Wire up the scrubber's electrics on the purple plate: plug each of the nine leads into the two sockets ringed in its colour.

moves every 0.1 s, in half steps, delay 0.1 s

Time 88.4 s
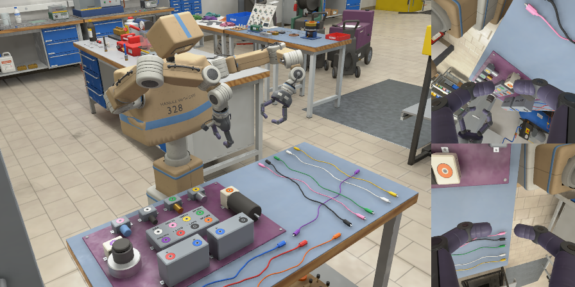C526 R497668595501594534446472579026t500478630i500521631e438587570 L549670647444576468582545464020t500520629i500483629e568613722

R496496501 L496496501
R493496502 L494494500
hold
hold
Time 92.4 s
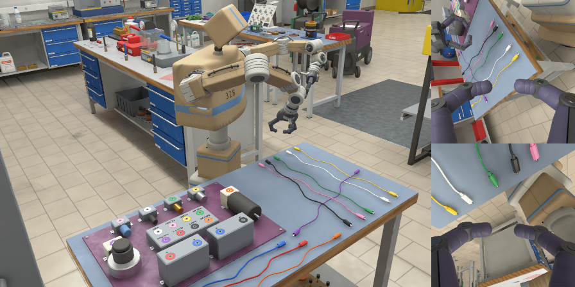C526 R564692661477589539403480489026t500478630i500521631e531600611 L608671728460561432493572569026t500521630i500479631e589623807

R483550509514464487500 L513500518521448556500
R483548509514464487500e513544498 L513502518521448556500
R483544509513464485500e511544497 L513500518521448556500
R483544509513466485500e510540501 L513500518520450554500
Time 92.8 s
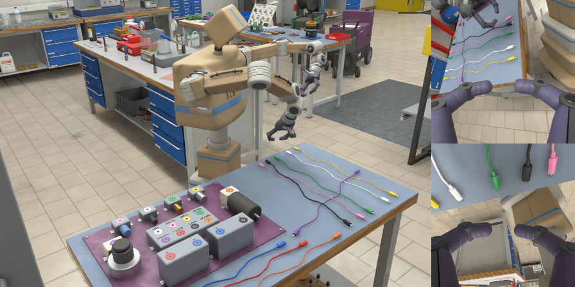C526 R561703663474587541408490463026t500478630i500521631e534607612 L612672732463556426442549565026t500521630i500479631e587626809

R485542508510472486500e509538505 L510500515517456549500
R491536504507482492500e508538500 L507500512512468537500
R493524502504490495500 L504498507507480525500
R494512498 L499496502503490511500
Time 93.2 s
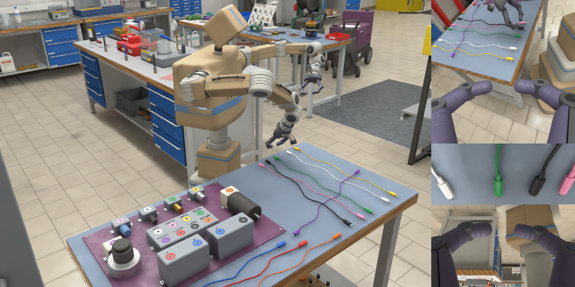C526 R559711665473587542415499447026t500478630i500521631e535615611 L615672735467553422415520549026t500521630i500479631e585628812

R496502499
hold
hold
hold
